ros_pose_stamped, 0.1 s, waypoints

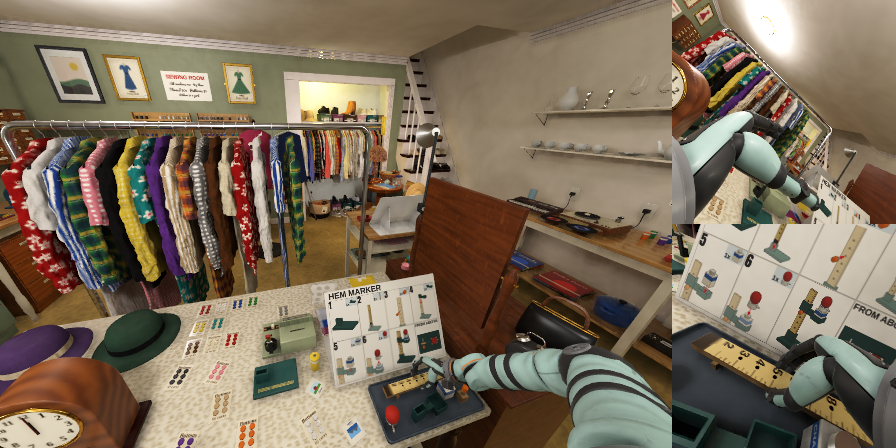R 375 -480 29, 7 41 -91, 98 -17 0, 25, tips 13 21 104, 20 58 105, 5 58 105. L 347 180 266, 21 -96 17, -92 -25 -30, 81, tips 13 10 103, 18 -89 104, 3 -89 105. Base. Camera 87 -41 778, 82 -40 -41, -43 -90 1
right_pose: {position: {x: 0.3750, y: -0.4804, z: 0.0287}, orientation: {x: -0.748, y: -0.628, z: -0.164, w: 0.138}}
right_gripper: {position: 0.0250}
right_thumb: {thumb_x: 0.0129, thumb_y: 0.0207, thumb_z: 0.1041}
right_index: {index_x: 0.0198, index_y: 0.0582, index_z: 0.1053}
right_middle: {middle_x: 0.0054, middle_y: 0.0583, middle_z: 0.1048}
left_pose: {position: {x: 0.3471, y: 0.1801, z: 0.2663}, orientation: {x: 0.436, y: -0.476, z: 0.661, w: 0.383}}
left_gripper: {position: 0.0806}
left_thumb: {thumb_x: 0.0127, thumb_y: 0.0103, thumb_z: 0.1033}
left_index: {index_x: 0.0178, index_y: -0.0890, index_z: 0.1043}
left_middle: {middle_x: 0.0034, middle_y: -0.0895, middle_z: 0.1053}
base: {forward: 0.0000, left: 0.0000, turn_left: 0.000}

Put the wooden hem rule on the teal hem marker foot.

right_pose: {position: {x: 0.3879, y: -0.4533, z: 0.0687}, orientation: {x: -0.713, y: -0.680, z: -0.151, w: 0.077}}
right_gripper: {position: 0.0106}
right_thumb: {thumb_x: 0.0149, thumb_y: 0.0401, thumb_z: 0.0983}
right_index: {index_x: 0.0186, index_y: 0.0472, index_z: 0.1023}
right_middle: {middle_x: 0.0053, middle_y: 0.0484, middle_z: 0.1019}
left_pose: {position: {x: 0.3465, y: 0.1801, z: 0.2665}, orientation: {x: 0.432, y: -0.480, z: 0.661, w: 0.382}}
base: {forward: 0.0002, left: -0.0005, turn_left: 0.000}
